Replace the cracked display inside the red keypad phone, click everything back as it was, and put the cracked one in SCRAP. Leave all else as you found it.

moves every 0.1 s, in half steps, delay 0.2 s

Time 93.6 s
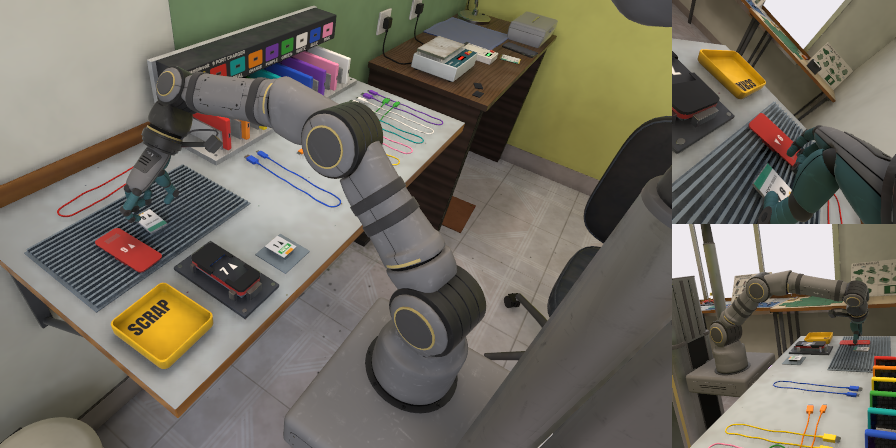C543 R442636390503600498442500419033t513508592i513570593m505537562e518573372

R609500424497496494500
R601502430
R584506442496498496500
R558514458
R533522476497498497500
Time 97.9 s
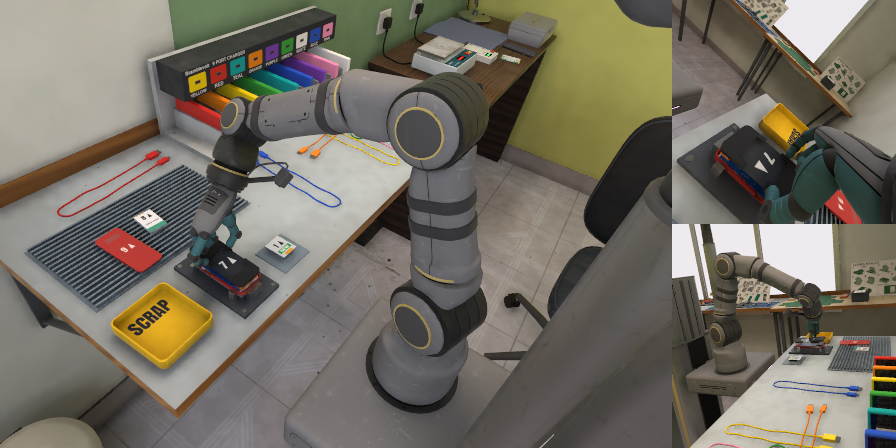C543 R469636371507600495444500417026t514513592i514566592m506538553e536559355

hold
R497498500t500516494i503482493
R486500501t499513495i502484494
R467500500t499512496i501486496
R443500496t499510496i501487496
R421500494t499509496i502488496
R398500492501500501500t499508497i502489497
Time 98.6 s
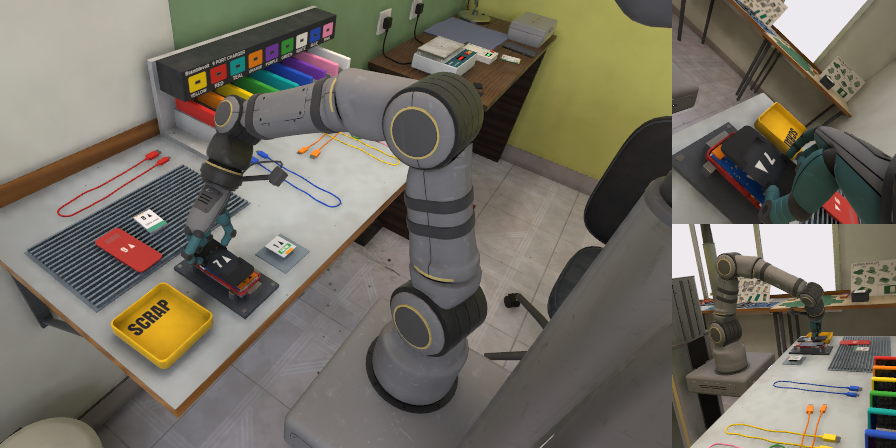C543 R464635370507600495444500417026t514513592i513567592m506538553e533560357

R381500490
R371500489
R367500488t499507498i501490497
R367500488
R371502489
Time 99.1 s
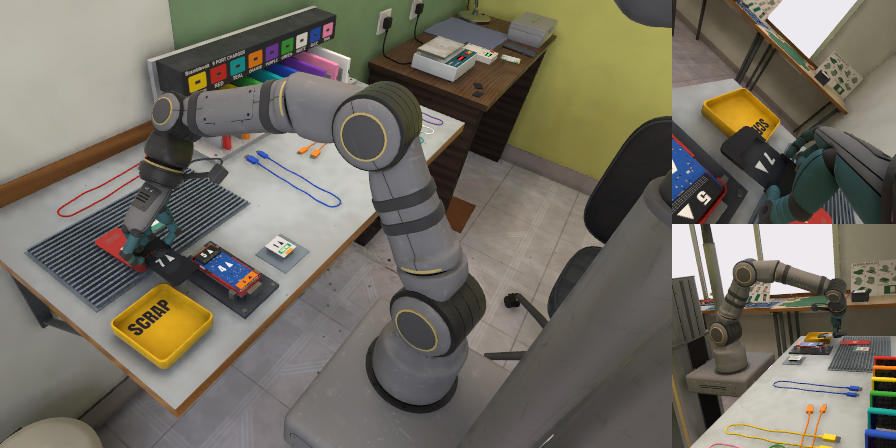C543 R439635368508600495444500417027t513513591i514567592m506538553e517569364

R396514491t500507498
R426526494
R460534499
R483534501
R496526502
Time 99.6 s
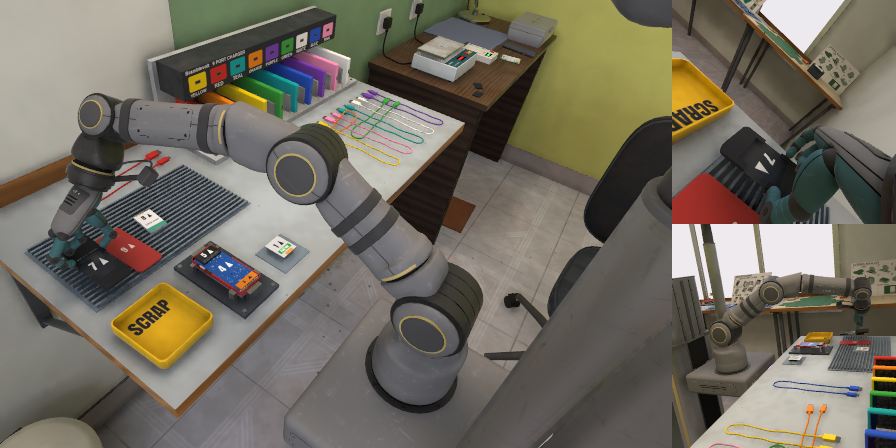C543 R418639366507600495444500417027t513512591i513566592m506538553e501586366

R500518500
R500510503
hold
R501500501
hold
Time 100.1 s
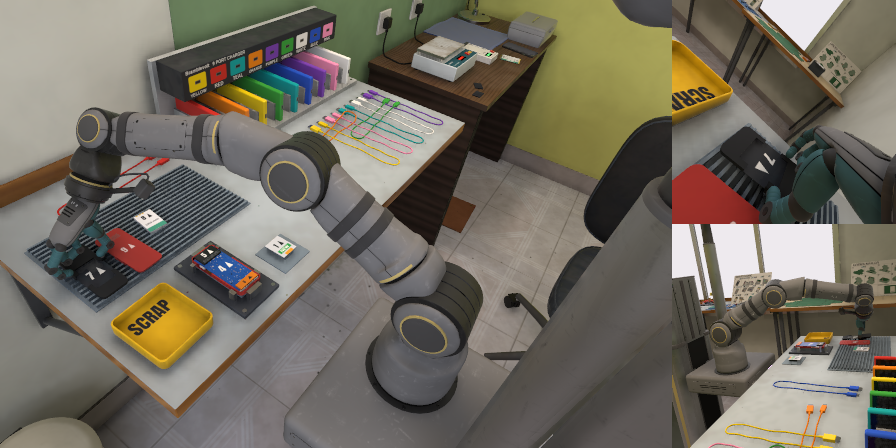C543 R417643366507600495444500417027t513512591i513566592m506538553e500588367

hold
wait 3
R503498503
hold
hold
hold
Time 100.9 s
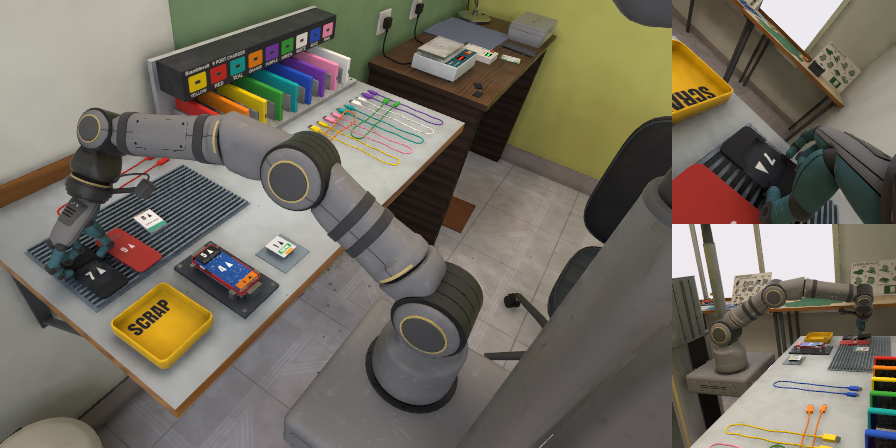C543 R418643367507600495444500417027t513512591i513566592m506538553e500587367

Rt500505498i501493498
Rt500502500i500498500
Rt500499500i500501500
Rt499498500
Rt499498500i500503500
Rt500497500i500504500m500499503
Ri499503500m500500505
Rm500500506
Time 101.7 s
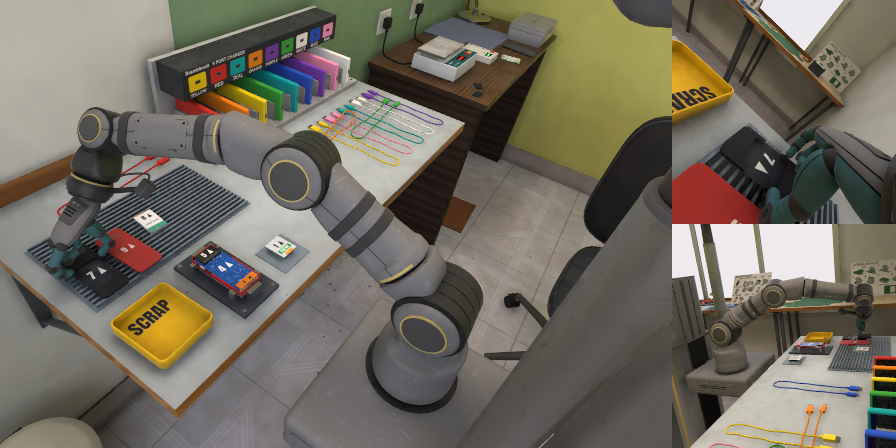C543 R418643367507600495444500417029t512511591i513568592m506538553e500587367

R500498500m500500505
R500486500m500500504
R500474500m500500503
R501474501m500500502
hold
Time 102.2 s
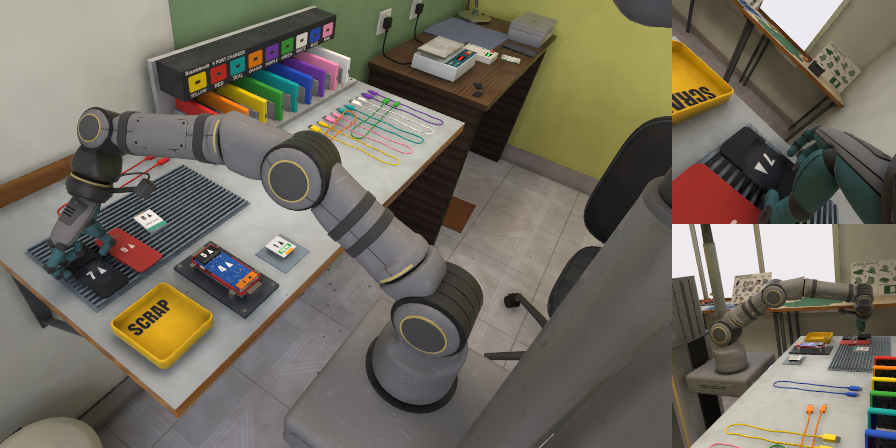C543 R418642367507600495444500417032t513509591i512570592m506537560e500587367

hold
hold
R501488501t500502499i500497499
R507478501t500501500i501498500
R527474500t500504500i501496499m500500499
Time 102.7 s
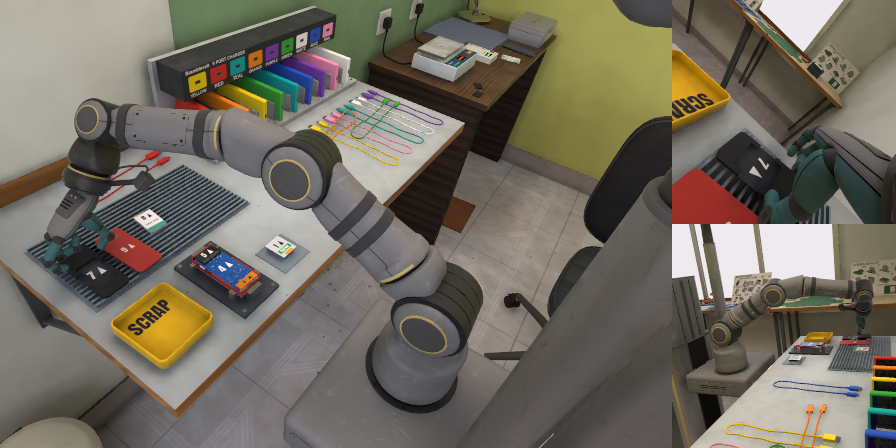C543 R418639367507600495444500417031t513509591i513570592m505537562e500587367

R552480497t500501500i500499500m500500501
R582488497t500502500i500497499m500499500
R603494495t500501499i500499500m500500501
R614498494
R619498493
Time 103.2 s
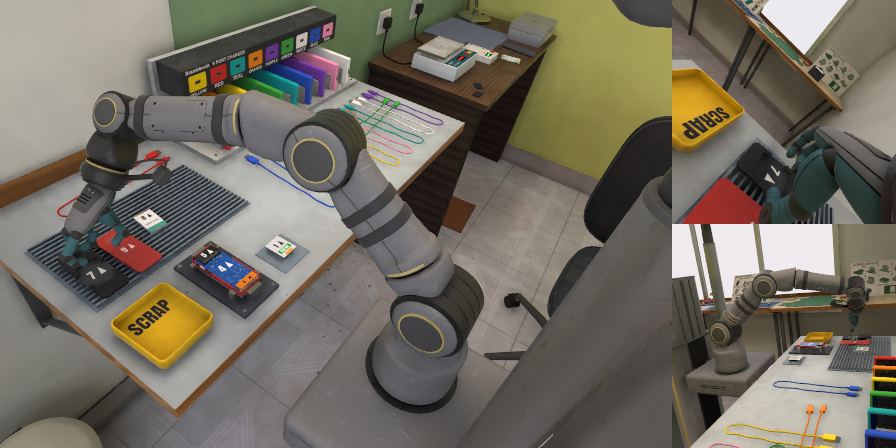C543 R430636366506600495444500417026t513512591i513566591m506536562e511574365

R619500493
R619498493
R619500493
R619498493
R619500493
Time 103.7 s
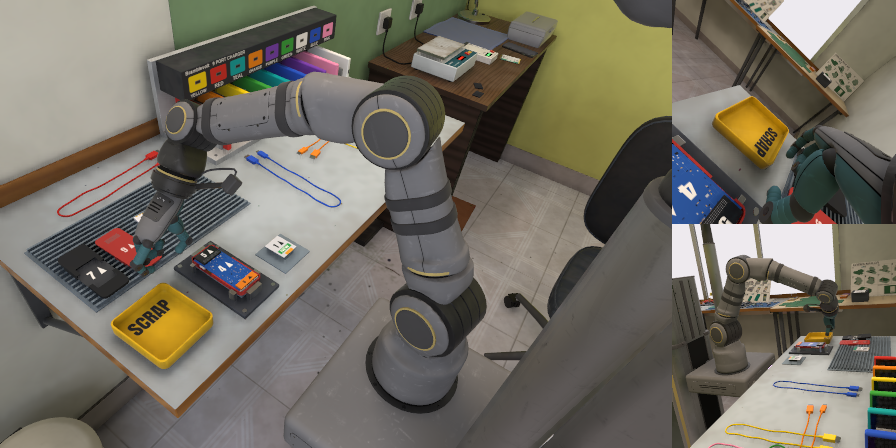C543 R455636364506600496443500418026t513512590i513566591m505537563e530561357

R614500494
R597504495
R576508497
R545516498
R524522501
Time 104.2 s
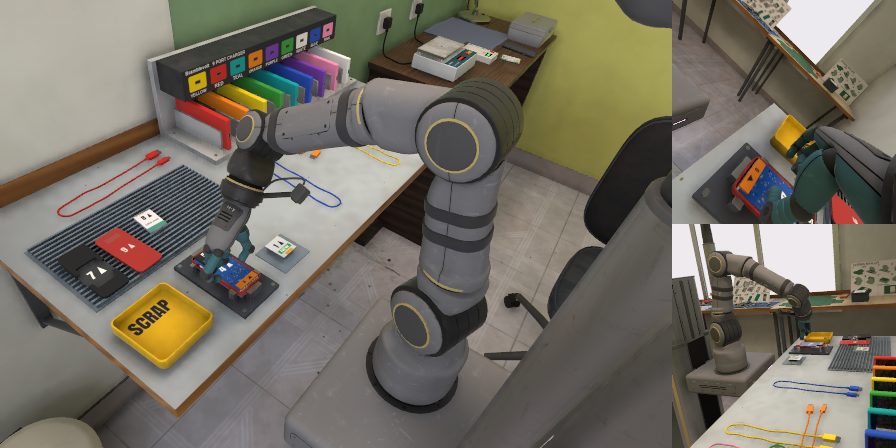C543 R478637362506600496443500418026t513512590i513566591m505537563e543556345

R507524501
R501520501
hold
hold
hold
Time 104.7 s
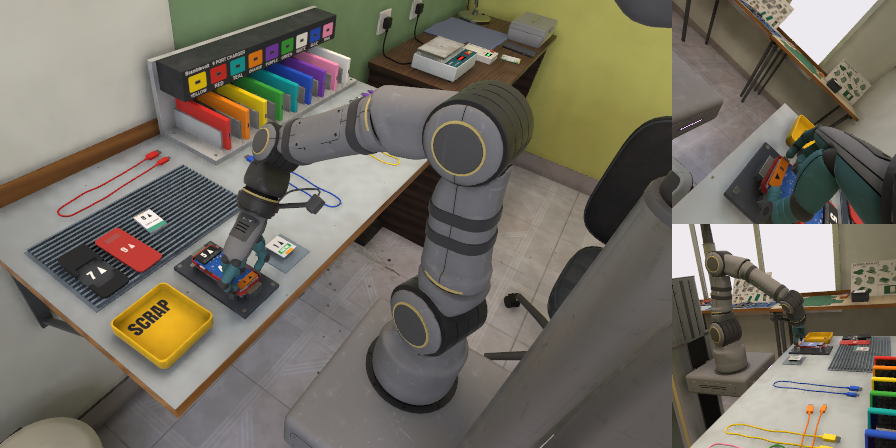C543 R481641362507600495444500417026t513512590i513566591m505537563e543556346

Rt500502500i500497500
Rt501504500i501495500
hold
Rt501503500i501495500
Rt500502500i500495500
Rt500498500i500499500
Rt500504499i501494498m500500499
Rt500510497i502489495m500500497
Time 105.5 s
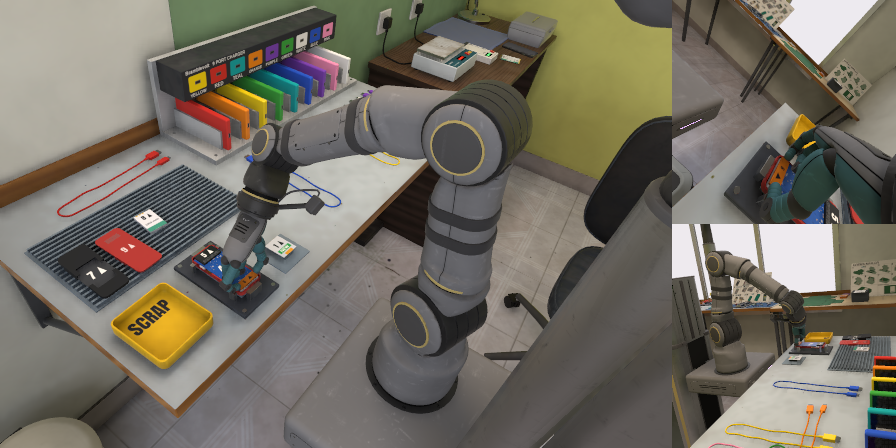C543 R481641362507600495444500417021t514515590i514561592m505537563e543556346

Rt500509498i501490496
Rt501511497i502487495m500500497
Rm500500497
Rt501512497
Rt500513496i502485494m500500497
hold
Rt501514496m500500497
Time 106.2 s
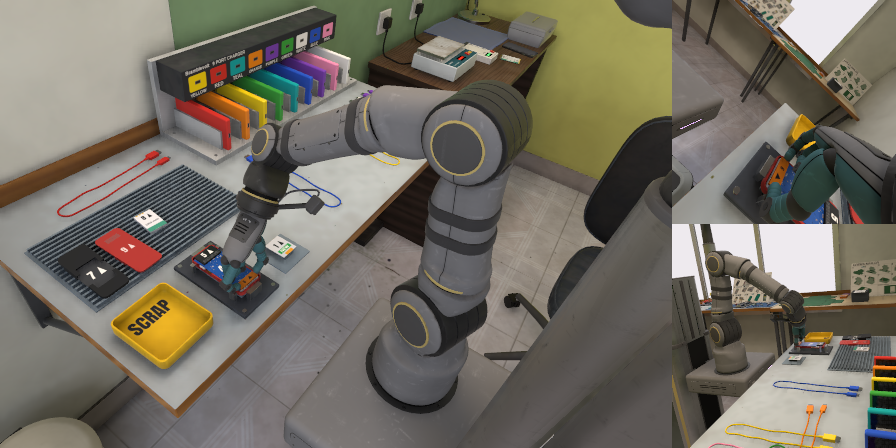C543 R481641362507600495444500417020t514516591i514561592m506537557e543556346

R500500503t501515495i503484493
hold
R500498503t501516495i503483492m500501498
hold
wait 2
R500498500
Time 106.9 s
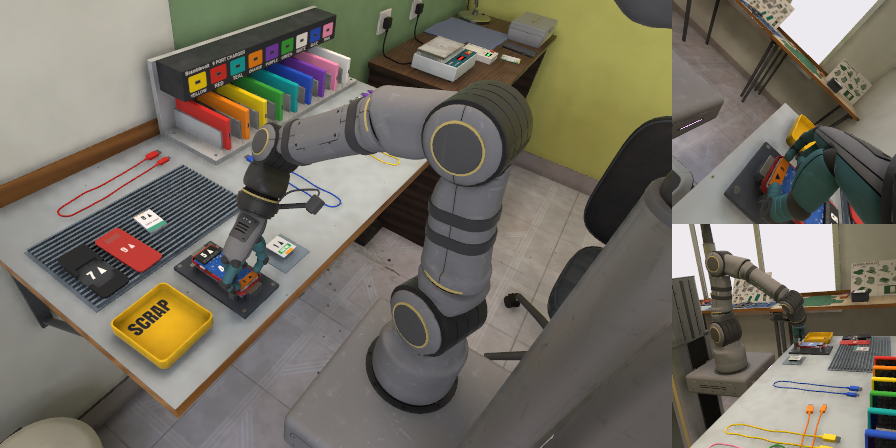C543 R481641362507600495444500417021t514516591i514561592m506538553e543556345

hold
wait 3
R500498503
R500496503
R500494503
R499492501
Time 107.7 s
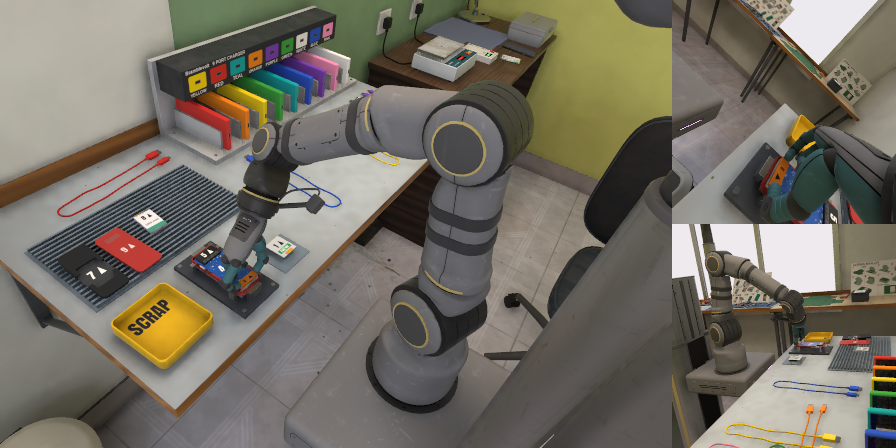C543 R481640362507600495444500417021t514516591i514561592m506538553e544556345

R500490500
R500490500
R500490500
R500488503
R500486503499500499500
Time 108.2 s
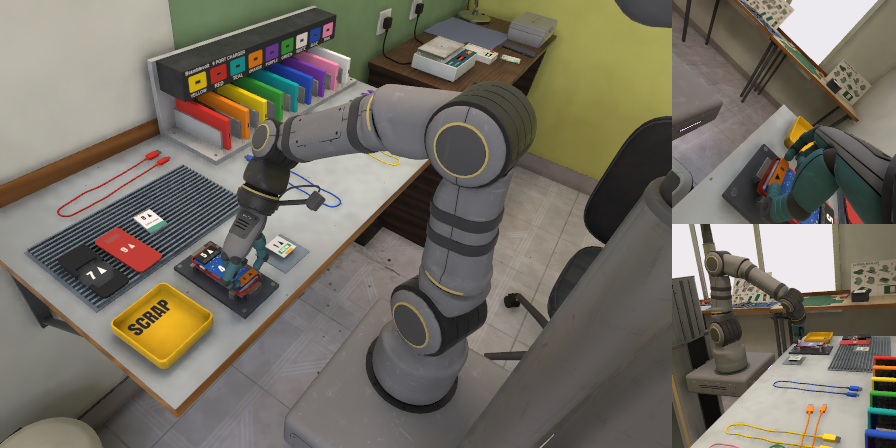C543 R481638362507600495444500417021t514516591i514561592m506538553e544556344

R500488503
hold
R500498500
hold
hold
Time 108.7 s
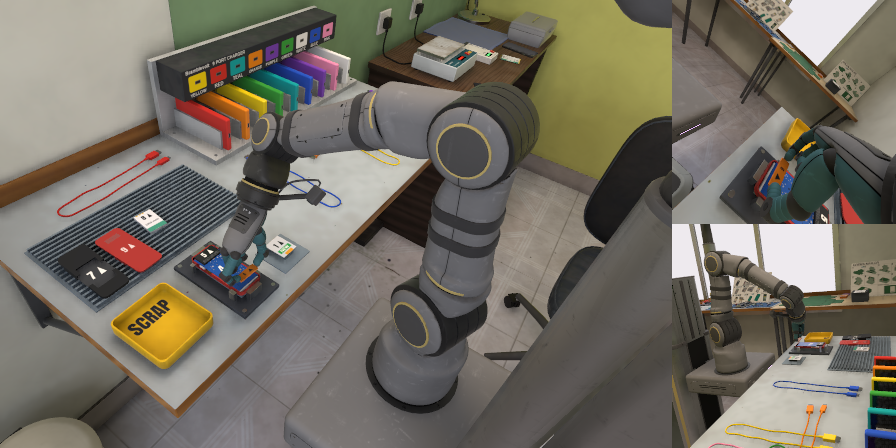C543 R481636362507600495444500417021t514516591i514561592m506538553e544556344

hold
R488500510500498500500t501515495i503484494
R472500521500494500500t500513495i502486495
R450502536501488501500t500511496i502488496
R434504548501484501500t500510496
R416504561500480503500t500509497i502489496
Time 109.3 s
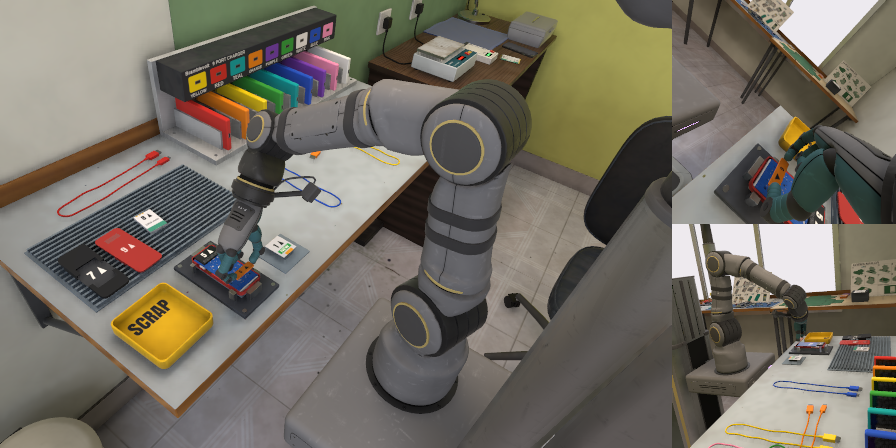C543 R478636365507600495446500416021t514516591i514561592m506538553e541556348

R404504571500478503500i502490496
R395504575502476504500t500508497
R395508575503476503500
R413516561503478503500
R437526548501484501500i501491497
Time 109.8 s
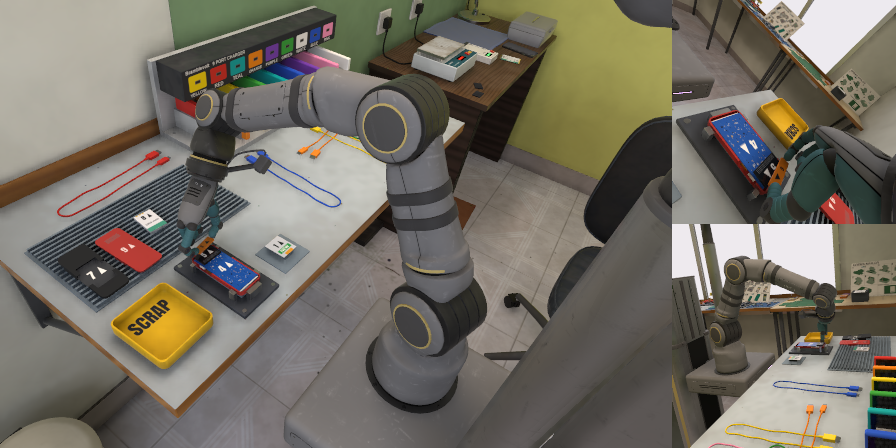C543 R457637380506600497461500408021t513516591i514561592m506538553e524567367

R464532527500490503500
R485534513t500507498
R497528503
R500518500
R500508500
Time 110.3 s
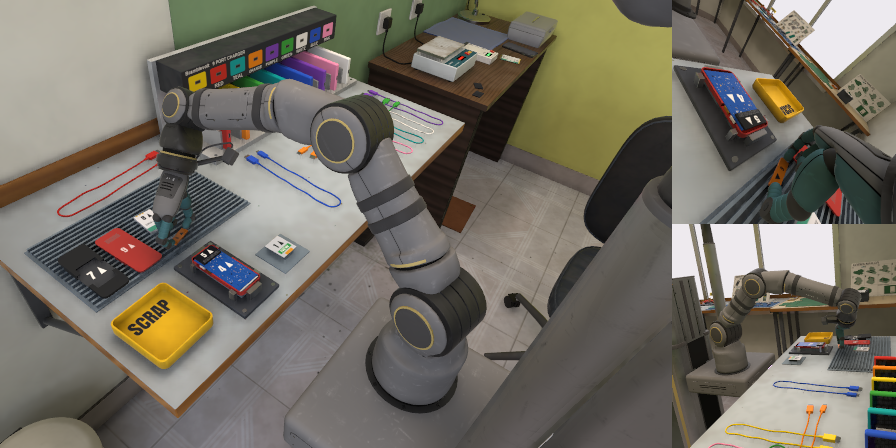C543 R449644386506600498469500405021t513516591i514561592m506538553e515576374

R500504500
hold
hold
hold
Rt500504499i500495499
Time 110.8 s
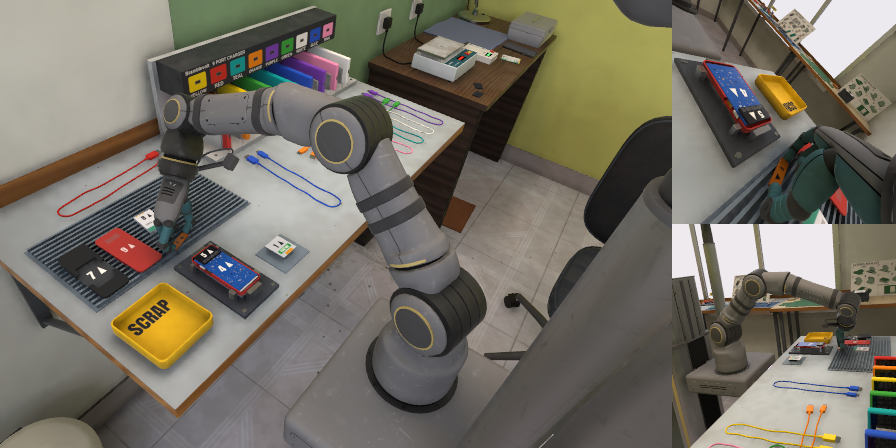C543 R449645386506600498469500405021t513516591i514561592m506538553e515576374

Rt499500500i500499500
Rt500499500i500501500
Rt500498500i500502500
Rt500497500i500503500
Rt499496500i499506500m500499503
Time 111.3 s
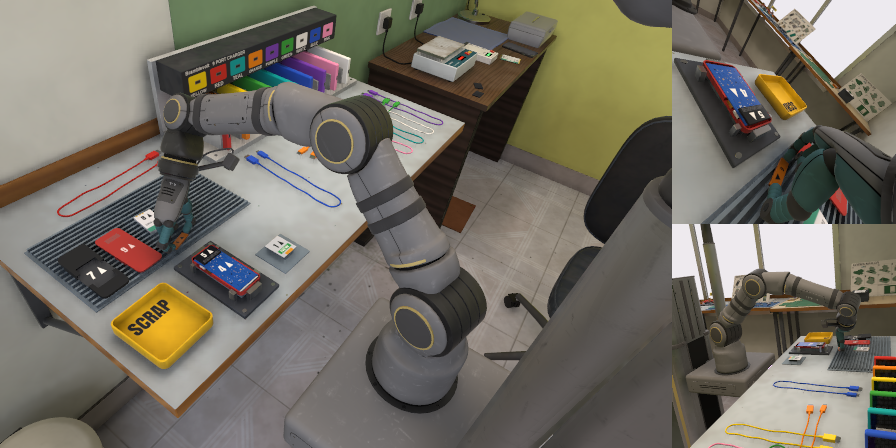C543 R449645386506600498469500405022t513515591i514562593m506538553e515576374

Rt500498500i499504499m500499506
Rm500498506
Rm500500506
hold
R501492501500502500500m500500503
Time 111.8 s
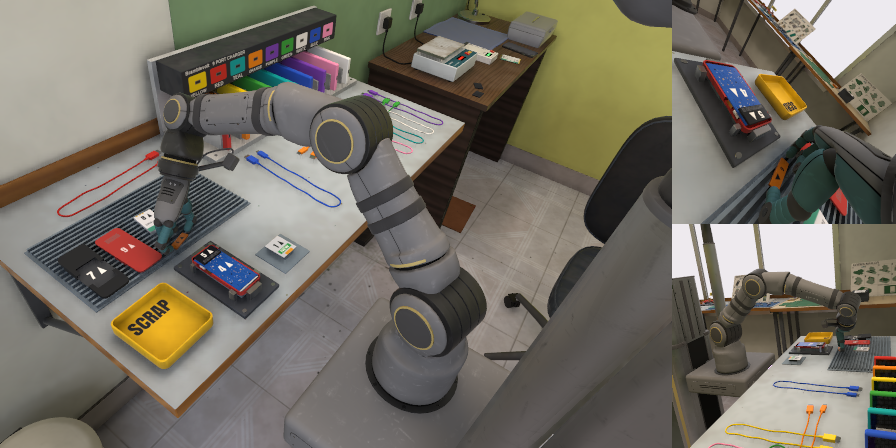C543 R449645386506600498469500405026t513512591i513567592m506536559e515576374

R501480501500506500500
R504464498500512500500
R511450494499518499500
R532450478500524497500
R558464458498530496500
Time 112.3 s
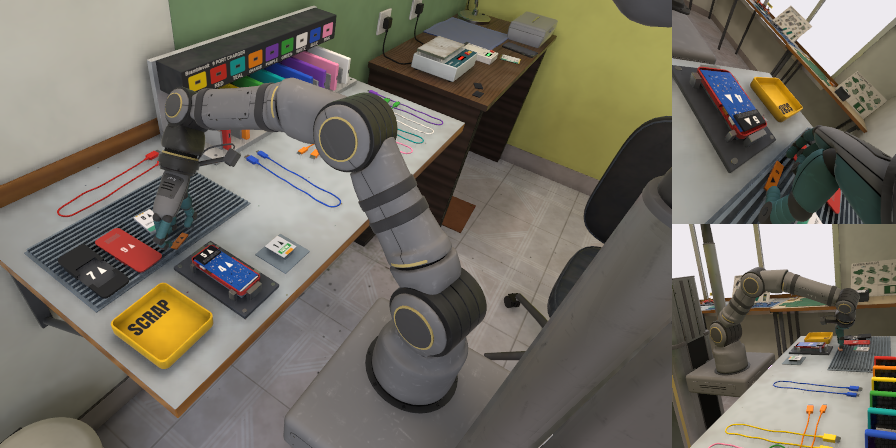C543 R449640385506600497463500407026t513512591i513567592m506536562e517574372

R574484446498530496500
R572502449497528497500
R552514464499520499500
R529522481
R512524492
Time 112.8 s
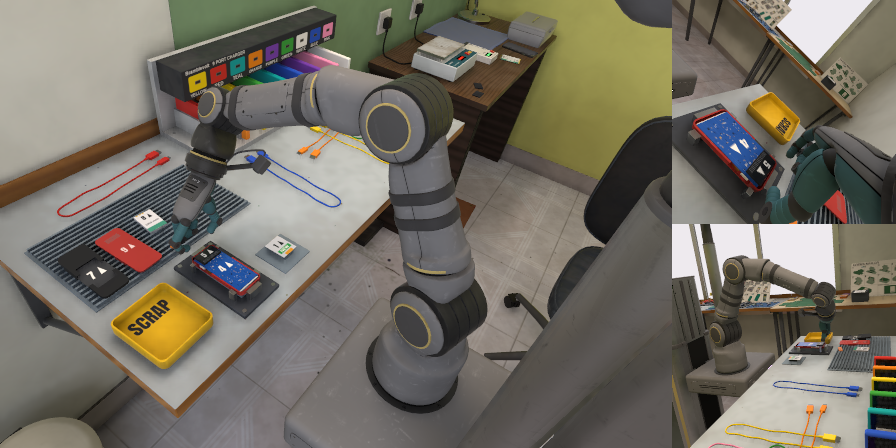C543 R462637376507600495445500417026t513512591i513567592m506536562e531562361

R503522497
R500514500
hold
hold
hold
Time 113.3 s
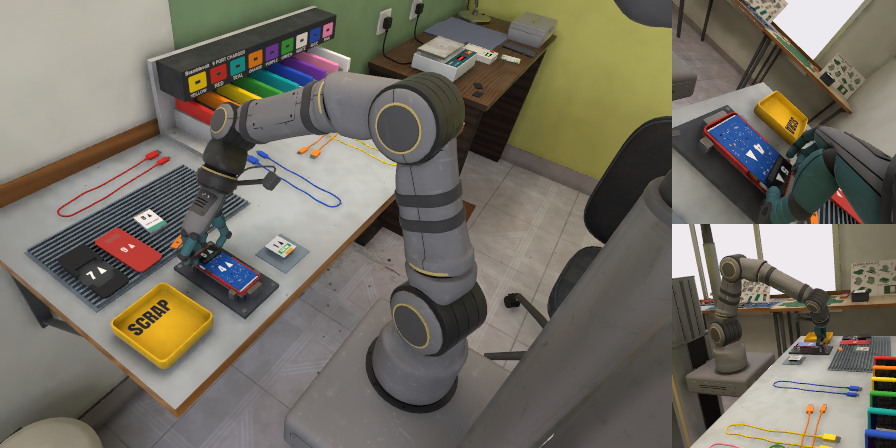C543 R464641374507600495443500418026t513512591i513567592m506536562e531561360

R500500500t500503500i500497500
Rt501505500i501495500
Ri501495500
Ri501495500
Ri500495500
Rt499500499i500497499
Rt499501498i500496498m500500499
Rt500504498i501494498m500500498
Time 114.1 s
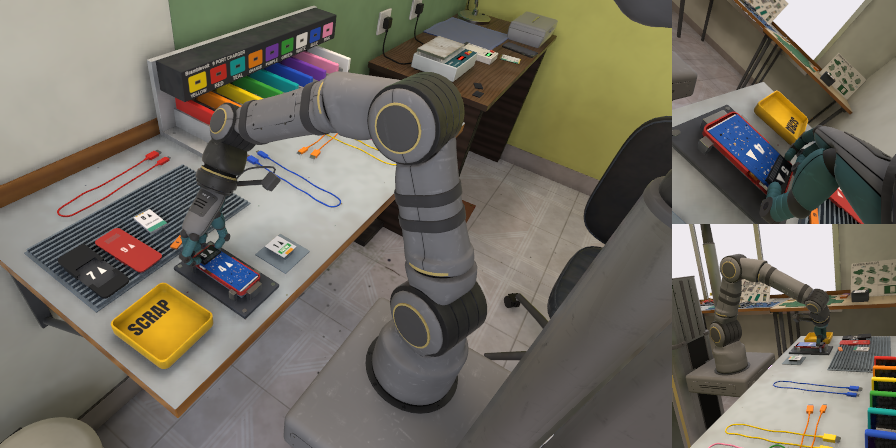C543 R464641374507600495444500417020t513515591i514561592m506536562e531561360

hold
Rt500505499m500500498
Rt500505499i501493498m500500498
Rt500506499i501492498
Ri501491497m500500498
R500498503t500507498m500501498
hold
Rt501509497i502490496
hold
Rt501510497i502488496m500500499
R501496501
Rt501511497i502487495m500500498
hold
Rt501513496i502486494
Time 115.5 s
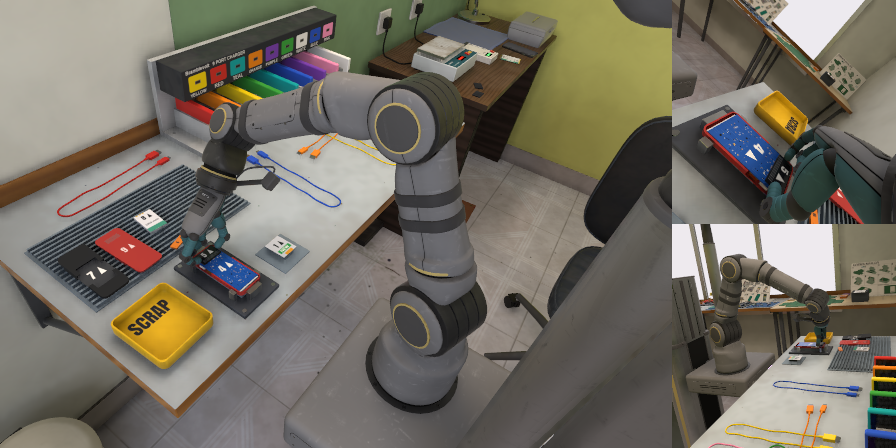C543 R464641374507600495444500417020t514516591i514561592m506537555e531561360

R501496501
Rt501514495i502485493m500500499
hold
R501496501t501515495i503484493
R501494501
R501492501
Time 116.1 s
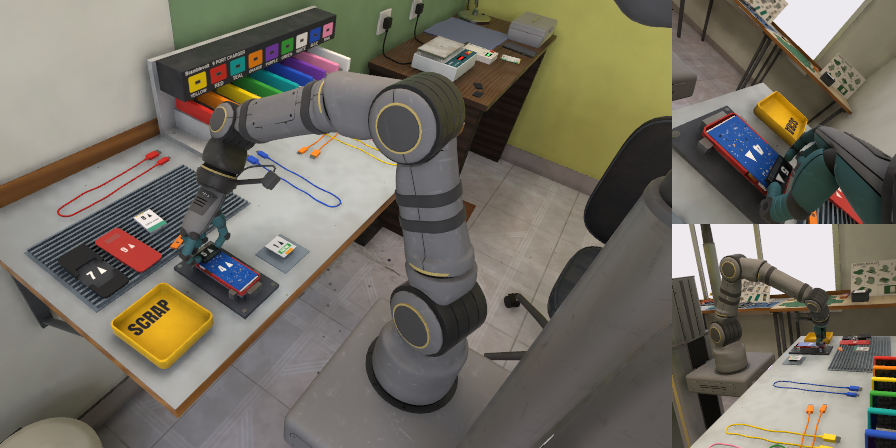C543 R464640374507600495444500417020t514516591i514561592m506537554e531561360

R499492501t501516494i503483492m500501499
R499490501
R500488500
R500486500
R500486500
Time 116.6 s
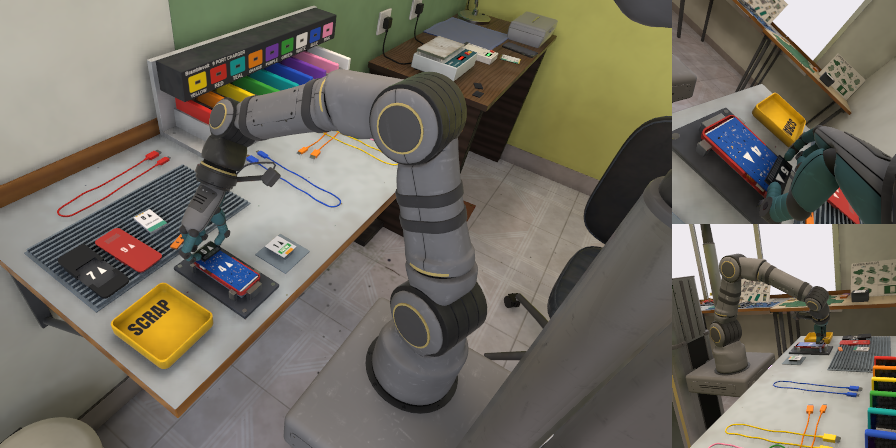C543 R464638374507600495444500417021t514516591i514561592m506538553e532561360

R499488501
hold
hold
R501500501
hold
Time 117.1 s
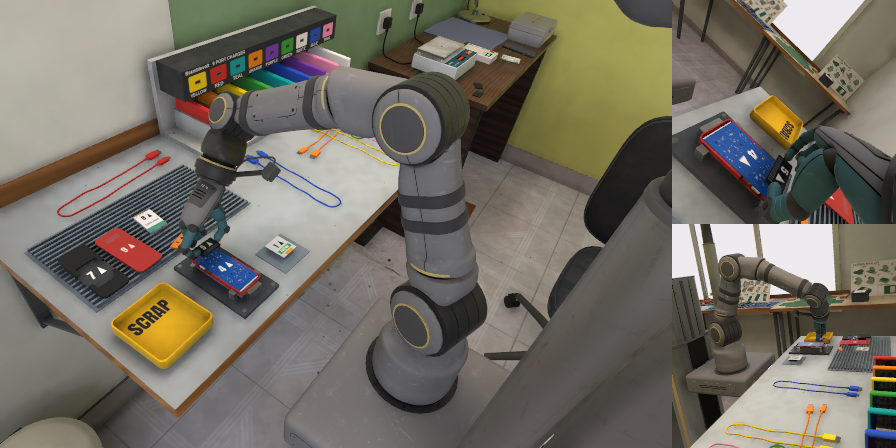C543 R464636374507600495444500417021t514516591i514561592m506538553e532561359

R499500501t501515495i503484493m500500499
R489502509t500512496i502486494
R475502518499500499500t501511497i502487495
R457504531t500510497i501489495
R441506543t500509497i501489496
R423510557499500499500i501490496
R413512564499500499500t500508497
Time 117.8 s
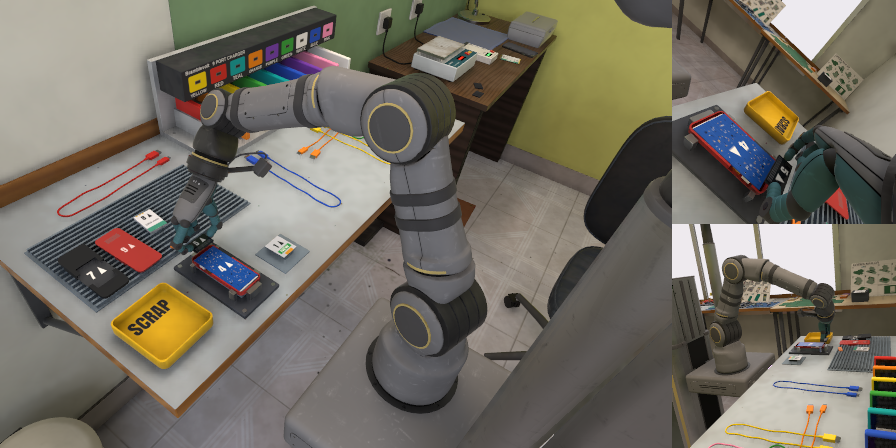C543 R457637379508600494444500417021t514516591i514561592m506538552e527564364

R423520557500500497500
R441528543i501491497
R467532524500500500500
R486532512
R499524504500500500500t500507498
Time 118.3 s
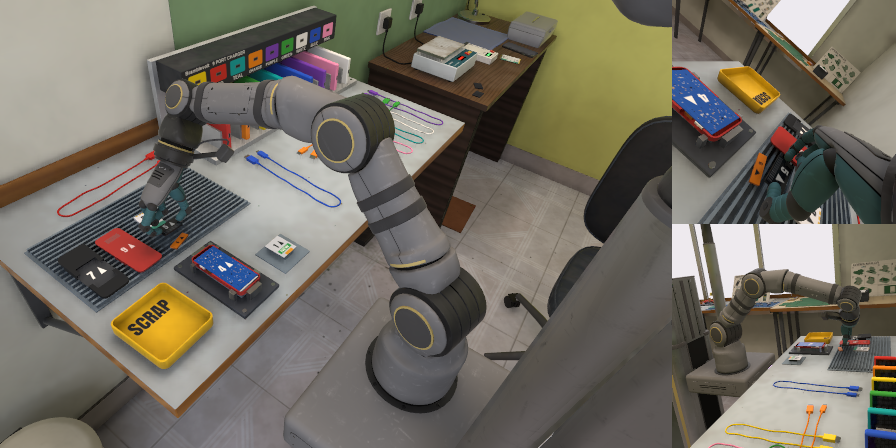C543 R443642389510599494444500417021t514516591i514561592m506538552e514578375

R501516501
R500508500
hold
hold
hold
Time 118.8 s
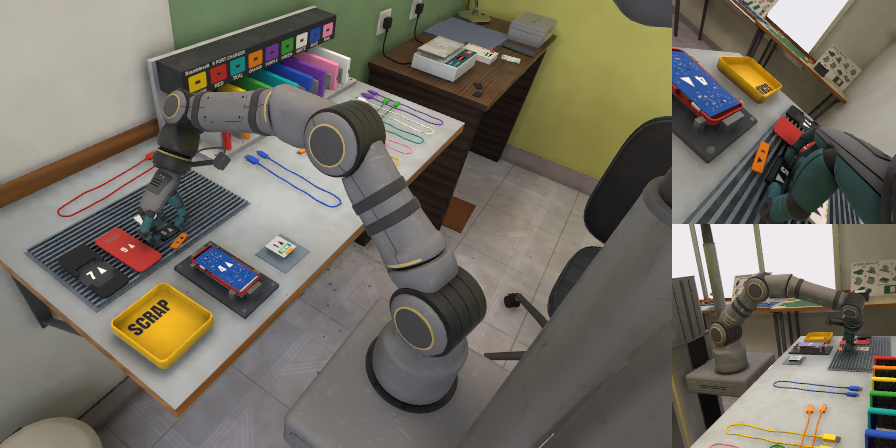C543 R442645390510599494444500417021t514516591i514561592m506538552e513579375

Rt500504499i501496499
Rt500501500i500499500
Rt500499500i500501500
Rt500498500i500502500
Rt500497500i500503500
Rt499496500i499506500m500499502
Rt498495500i499507500m500499505
Ri499505499m500500506
Rt500498499m500500505
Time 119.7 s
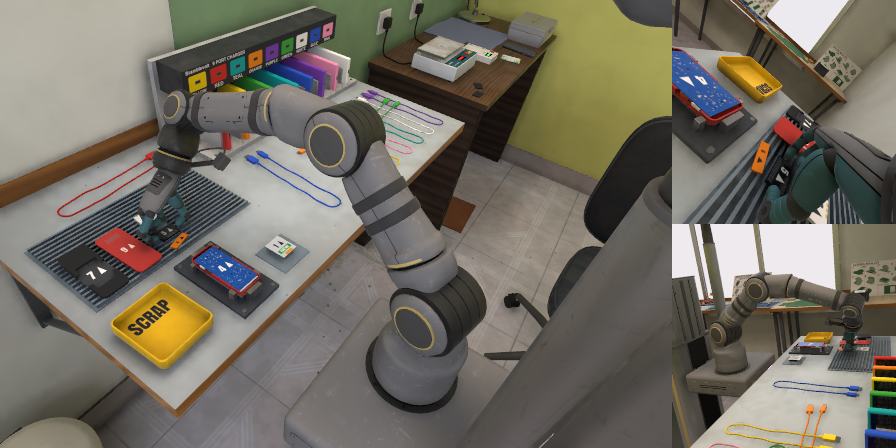C543 R442645390510599494444500417028t513511591i513567592m506537554e513579375

Rm500500505
R501492501
R501480501m500499503
R504464498
R512448492e512476481
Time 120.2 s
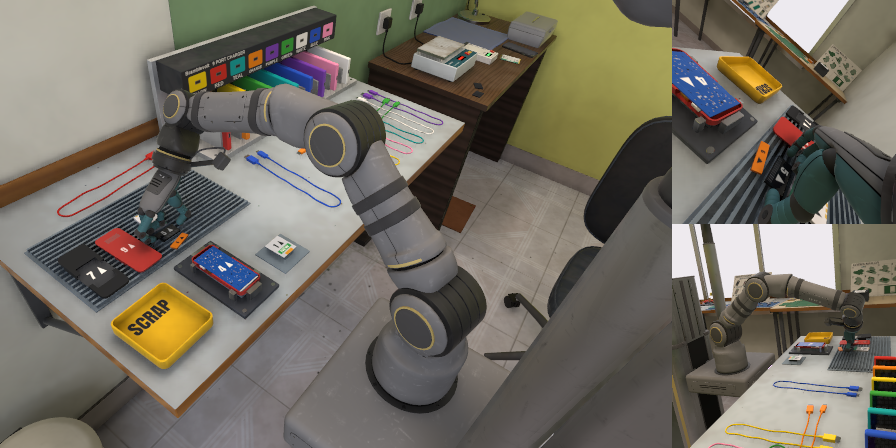C543 R442644390510599494444500417031t513509591i513569591m506537561e514579375

R533448476500500503500
R563462455
R588482437
R602494428501500501500
R595502433
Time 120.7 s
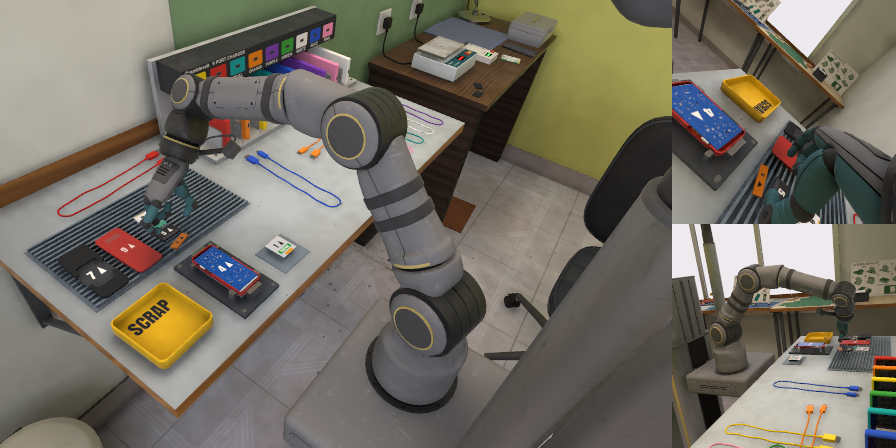C543 R451636383508599494444500417030t513510591i513569591m506536562e522568368

R579510445
R554518463500500500500
R530526479
R512528492
R503524500
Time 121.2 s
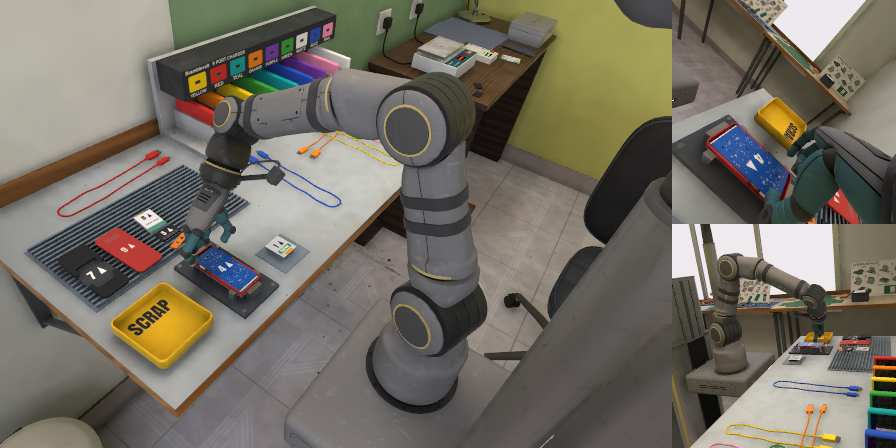C543 R467638372507600495443500418030t513510591i513569591m506536562e534560357

R501516501
hold
hold
R499500501
hold
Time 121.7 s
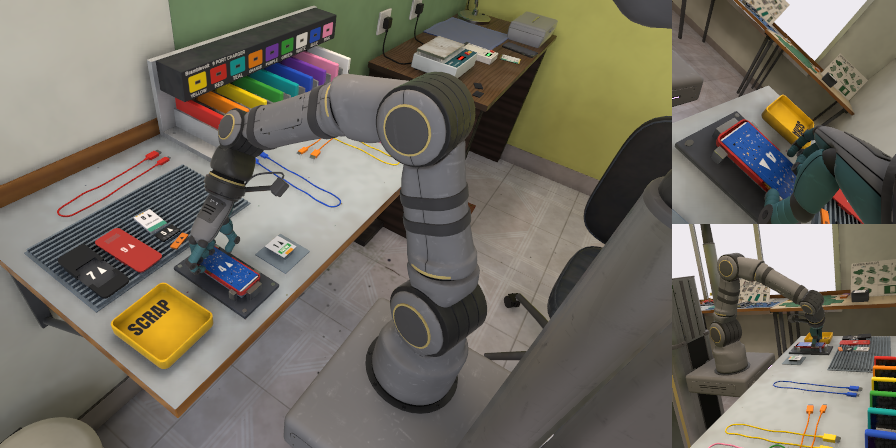C543 R467642372507600495444500417030t513510591i513569591m506536562e533560358

hold
Rt500505500i500495500
hold
Ri501495500
Rt501504500i501495500
Ri501495500
Rt500500499i500498500
Rt500504499i501494498m500500498
Rt500509497i501490496m500500497
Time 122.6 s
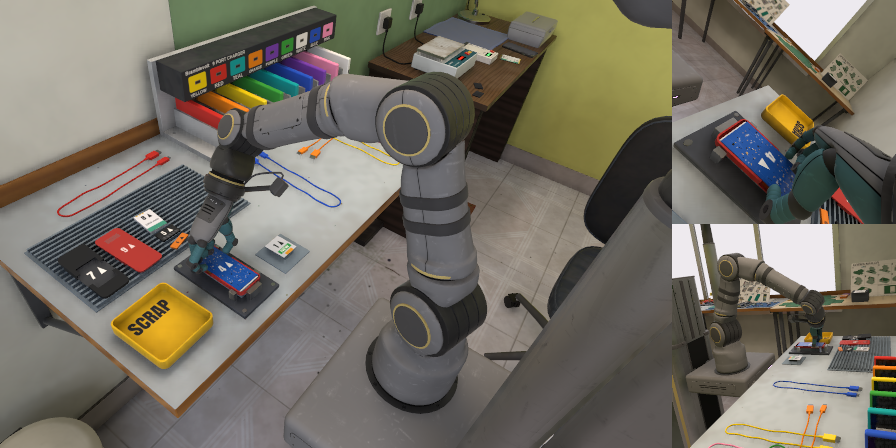C543 R467642372507600495444500417023t513514591i514564592m506536561e533560358

Rt501511497i502488496
R501498501t501512497i502487496m500500497
Rt501512497m500500497
R501496501
Rm500500497
hold
R501496501
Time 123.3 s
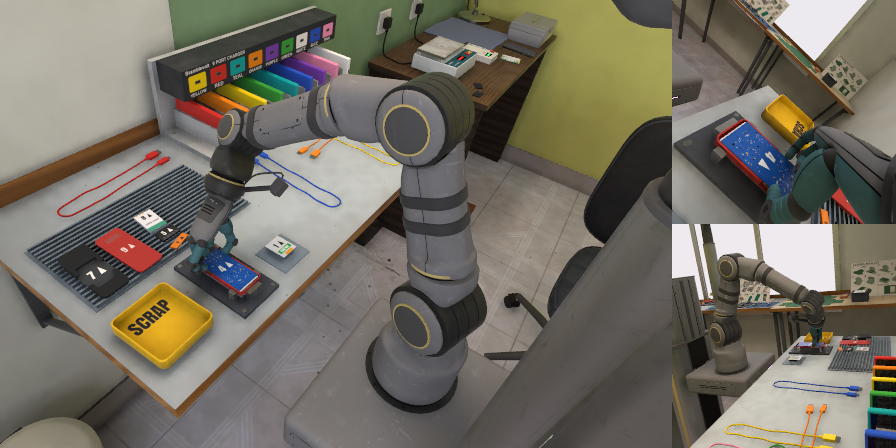C543 R467642372507600495444500417023t513514591i513564592m506536556e533560358

Ri502487495m500500498
R501494501
hold
Rm500501499
hold
R499498501
hold
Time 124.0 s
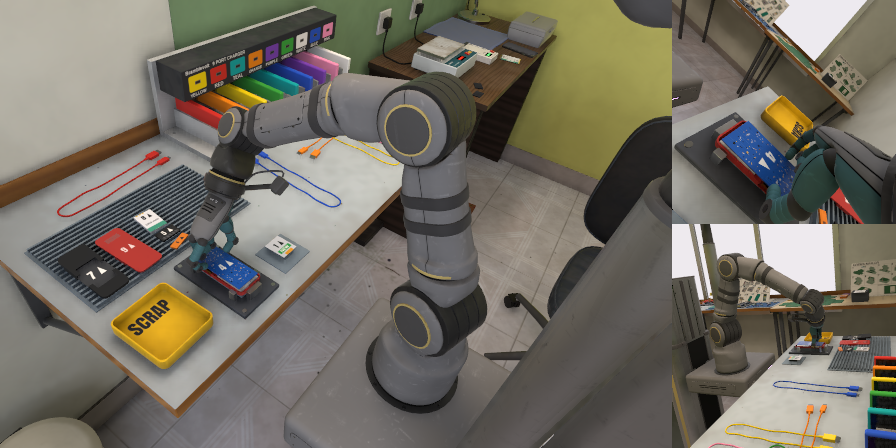C543 R467641372507600495444500417023t514514591i513564592m506537553e533560358

hold
R500498500
R500496500
hold
R501496501
R501496501
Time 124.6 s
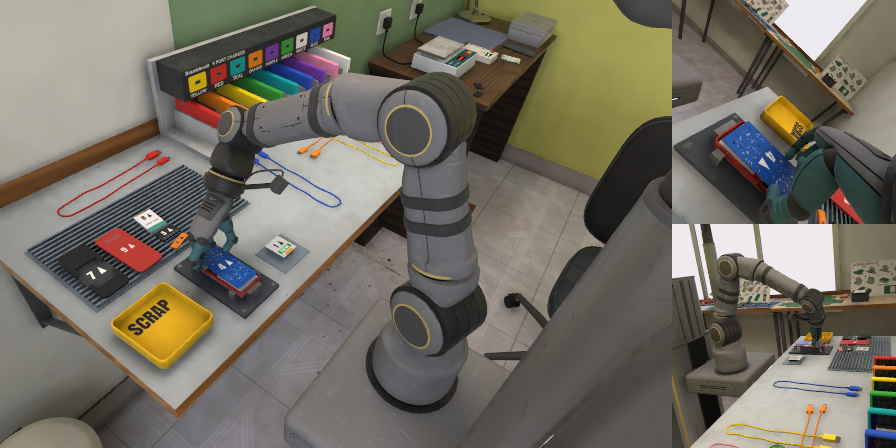C543 R467640372507600495444500417023t514514591i513564592m506537553e533560357

hold
R499496501
R499494501
R500492500
R500488500
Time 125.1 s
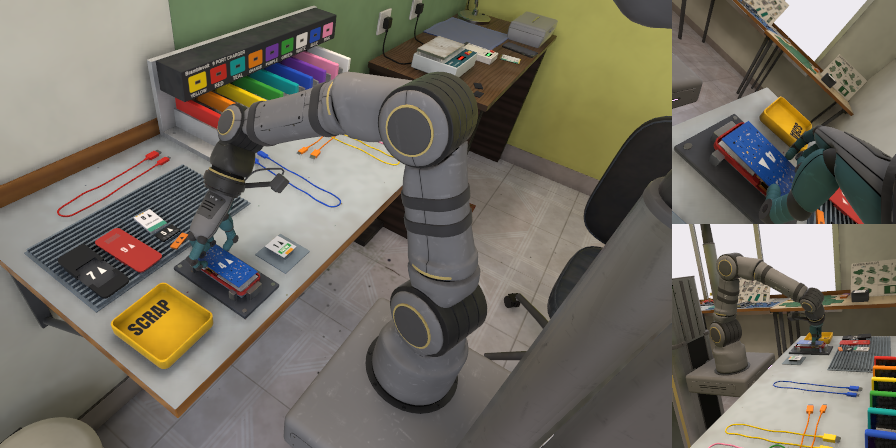C543 R467639372507600495444500417023t514514591i513564592m506537553e534560357

R501480501
R501478501
hold
hold
R499498501
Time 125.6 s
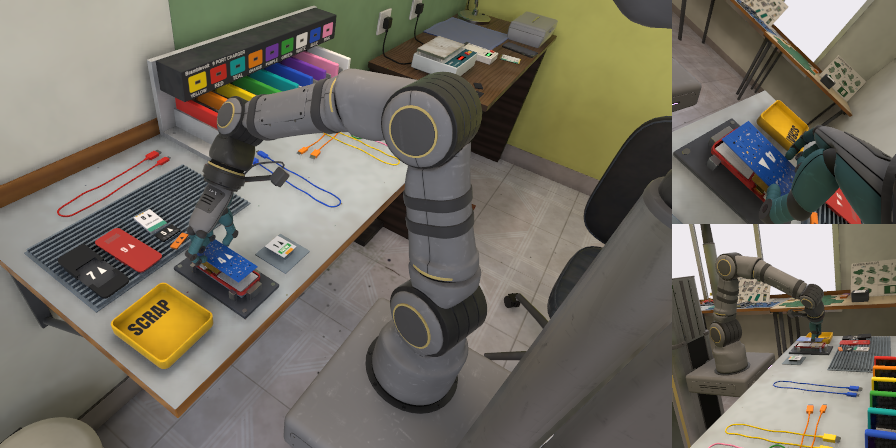C543 R467636372507600495443500417023t514514591i513564592m506537553e535559356

hold
hold
R495500514t499511497i502488496
R491502530t499510497i502489496
R485504554501500501500t499509497i502490496
R480506574i502490497
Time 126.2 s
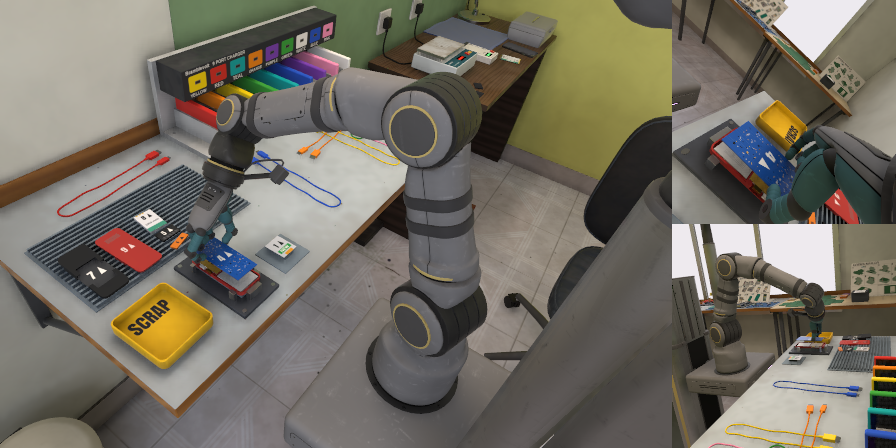C543 R467636374507600495444500417023t513514591i513564592m506537553e534560357

R472506597t500508498
R469506613501500501500i501491497
R466508622
R466508622502500504500
R466508622
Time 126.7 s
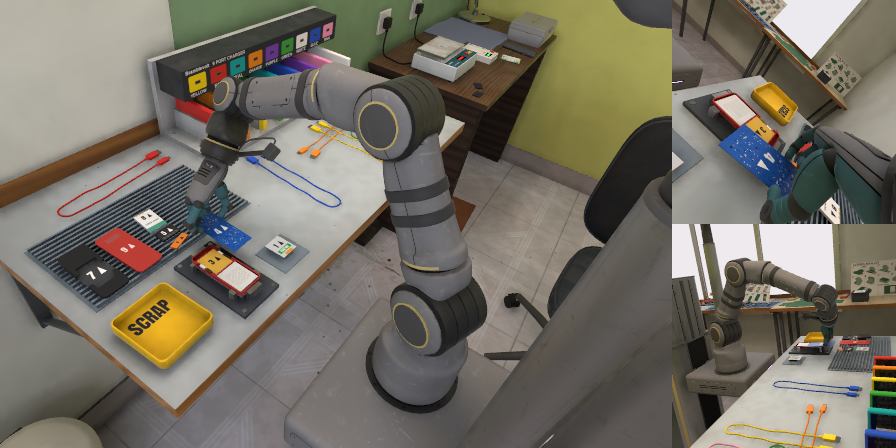C543 R461637394506600496444500417024t513514591i514564592m506537553e526568370

R466508619t500507498
R471516602501500501500
R479524576
R489530541
R495530517503500503500
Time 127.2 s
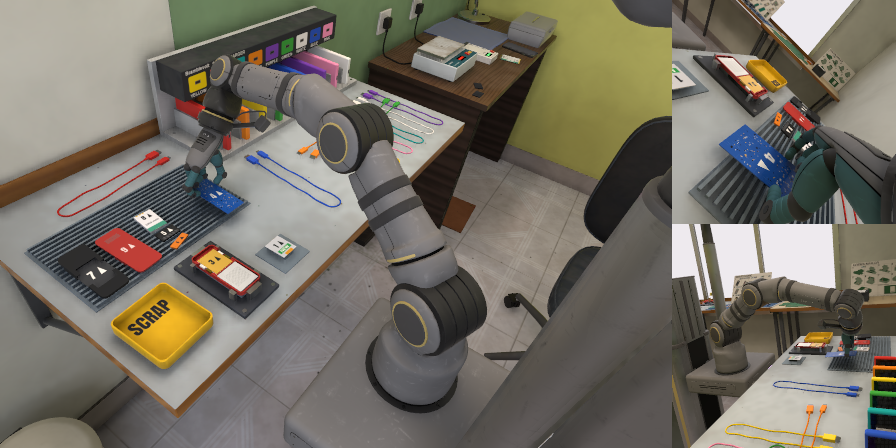C543 R454640418505600496444499417024t513514591i514564592m506537553e516588386

R499524504
R500518500
hold
hold
hold
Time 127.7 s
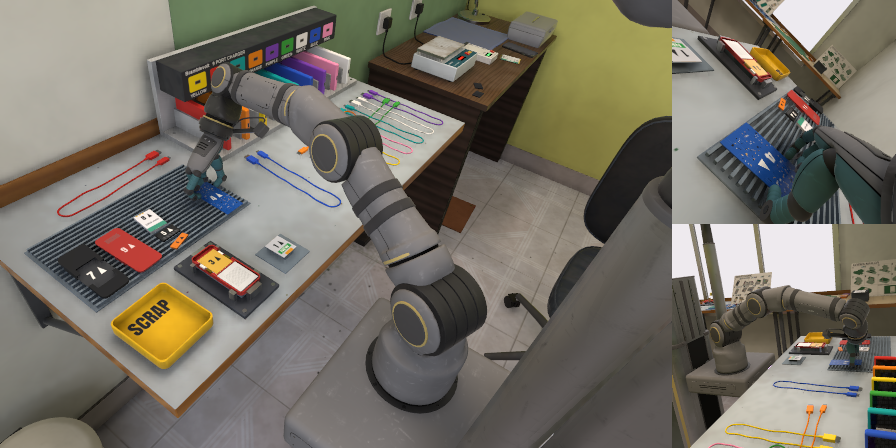C543 R454646420504600497444500417024t513514591i514564592m506537553e515591387

Rt500506498i501494498
Rt500502500i500498500
Rt500499500i500501500
hold
Rt499497500i500503500
Rt500495501i499506500m500499503
